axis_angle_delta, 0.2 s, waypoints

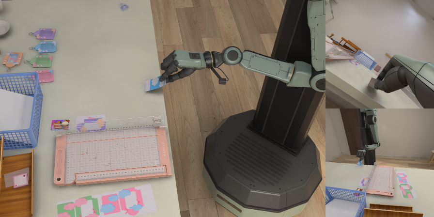R 366 -345 58, 50 -50 -71, 50 -50 71, 0, tips 20 47 150, 22 65 151, 8 53 89, -13 49 80. Camera 1242 337 1173, -51 -40 -76, -63 78 1

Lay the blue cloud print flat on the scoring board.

position: 0.4 -0.4 2.9; rotation: 0.69 0.65 -0.32 0.8; thumb: 0.0 0.9 -0.3; index: 0.1 -0.8 -0.3; middle: 0.0 0.0 -0.4; ring: 0.0 0.0 -0.4
